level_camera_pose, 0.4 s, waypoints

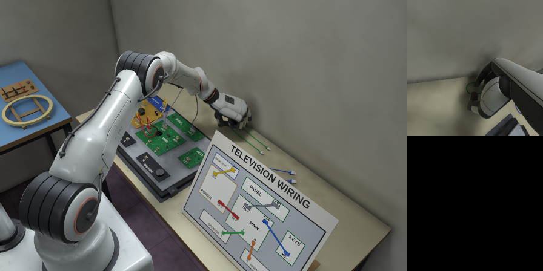R 122 954 1106, 6 99 10, 100 -6 -5, 6, tips 25 47 155, 26 87 157, 9 61 106, -14 57 93, -30 55 85. Base. Camera 967, 0 67 74, 100 0 0
R530738526506599510600494495006t500500500i500500500m500500500r500500500l500500500 B500500500

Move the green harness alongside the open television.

R530743526506599510600494495006l500500501
